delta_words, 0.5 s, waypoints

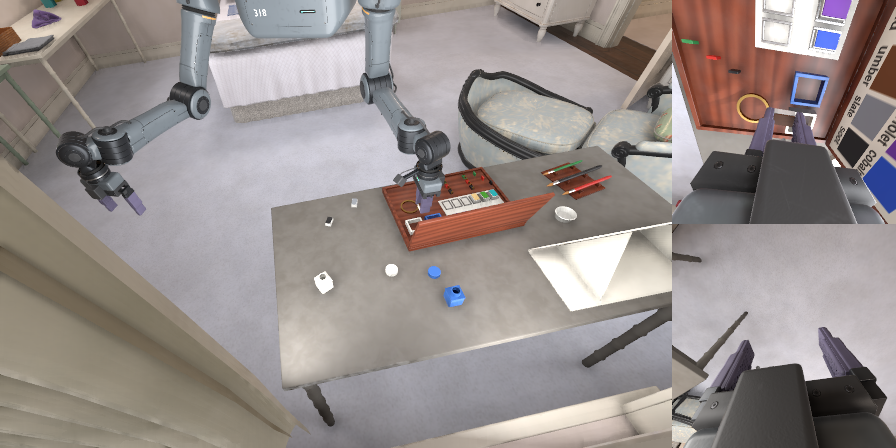R -682 621 649, 0 100 0, -97 0 23, 94. L 203 712 673, 0 100 0, 16 0 -99, 29. Base. Camera 789, -7 75 65, 100 9 0

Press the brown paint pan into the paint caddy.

R right 0 L right 115 up 1 away 42 ccw 2 close 10 B500500500
